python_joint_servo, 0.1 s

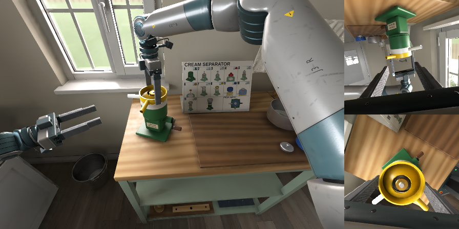R joints 118 4 -122 70 -52 75 126, 683 12 226, 0 1 -100, -96 -28 0, 123. L joints 100 76 -125 117 38 30 38, 570 235 221, 46 -89 0, 89 46 0, 76. Torso joints 697. Base. Camera 138 -8 579, 74 -9 -67, -12 -99 0
right.servo_j([2.066, 0.065, -2.130, 1.214, -0.906, 1.310, 2.205])
right.gripper.move(0.123)
left.servo_j([1.738, 1.323, -2.179, 2.050, 0.662, 0.530, 0.657])
left.gripper.move(0.076)
torso.move(0.697)
base.move(0.000, 0.000, 0.000)

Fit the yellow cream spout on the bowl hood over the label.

right.servo_j([2.062, 0.065, -2.129, 1.209, -0.900, 1.318, 2.200])
right.gripper.move(0.128)
left.servo_j([1.738, 1.322, -2.179, 2.049, 0.662, 0.531, 0.658])
